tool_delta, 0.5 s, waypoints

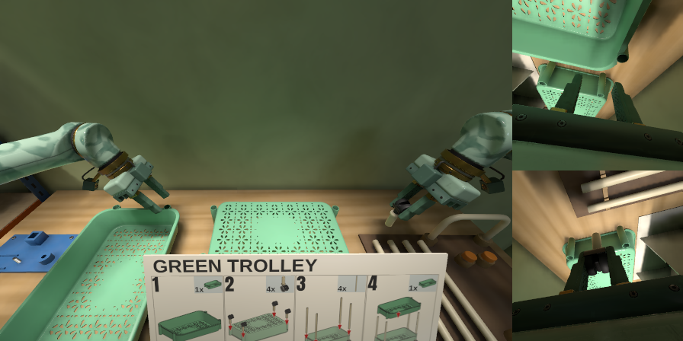R 338 348 300, -37 93 -1, -1 -1 -100, 26. L -260 387 362, 47 88 0, 0 1 100, 45. Base. Head 0 38. Camera 1320, 0 61 79, 100 0 0

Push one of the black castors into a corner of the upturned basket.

R426415544501500500489 L501500500500499500500 B500500500
